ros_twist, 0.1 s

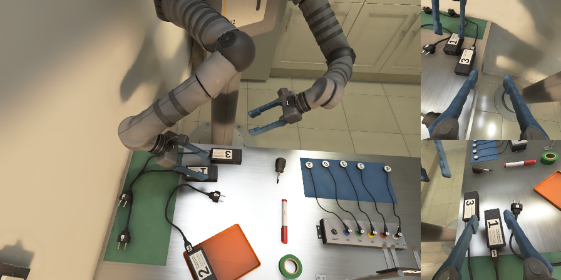R 494 -332 72, 30 64 -71, 90 -43 0, 64. L 423 -105 92, -35 -68 -64, -89 45 0, 64. Camera 854 -462 814, -50 22 -84, 41 91 0

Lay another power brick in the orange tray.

right_twist: {linear: {x: 0.013, y: 0.028, z: -0.110}, angular: {x: 0.00, y: 0.00, z: 0.00}}
right_gripper: {position: 0.064}
left_twist: {linear: {x: 0.000, y: 0.000, z: 0.000}, angular: {x: 0.00, y: 0.00, z: 0.00}}
left_gripper: {position: 0.064}
